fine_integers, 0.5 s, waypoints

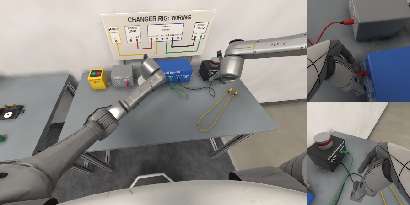R 608 -423 148, 51 19 -84, 12 -98 -15, 10, tips 17 32 122, 18 70 123, 7 47 80, -11 44 71. L 741 -50 47, 53 -45 -72, 6 -82 56, 0, tips 18 -40 121, 19 -63 122, 7 -48 68, -11 -47 60. Base. Head -7 53. Camera 126 -12 626, 60 -7 -80, -12 -99 0
60846,-42253,14794,-28514,-1195,-8042,973,1663,3215,12235,1795,6960,12326,699,4656,7982,-1099,4353,7134,74138,-4951,4747,24708,2966,6864,0,1804,-4002,12103,1897,-6279,12187,682,-4830,6789,-1111,-4703,6015,0,0,0,-1201,9228

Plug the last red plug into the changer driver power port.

60978,-43894,14176,-28890,183,-8206,999,1649,3259,12185,1786,6885,12315,694,4694,7960,-1100,4387,7054,74400,-4939,4705,24692,2978,6883,0,1953,-5516,11434,2198,-4824,11434,680,-4828,6798,-1109,-4699,6023,17,2,2,-1195,9225
